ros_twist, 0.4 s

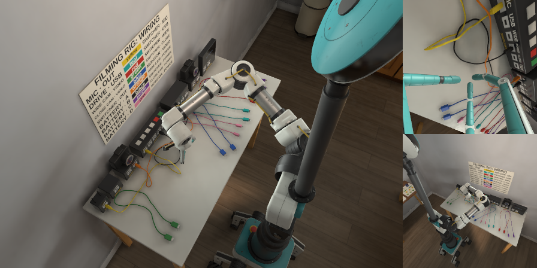R 557 -112 84, 16 -32 -94, 40 -85 35, 23, tips 0 -29 167, 11 7 200, -11 7 200. Base. Camera 146 500 1367, 25 -47 -85, -88 -47 0

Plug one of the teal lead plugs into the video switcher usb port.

twist: {linear: {x: -0.128, y: -0.215, z: -0.010}, angular: {x: -0.01, y: -0.01, z: -1.24}}
gripper: {position: 0.023}
thumb: {thumb_x: 0.000, thumb_y: 0.000, thumb_z: 0.000}
index: {index_x: 0.000, index_y: 0.000, index_z: 0.000}
middle: {middle_x: 0.000, middle_y: 0.000, middle_z: 0.000}
cmd_vel: {linear: {x: 0.000, y: 0.000}, angular: {z: 0.000}}
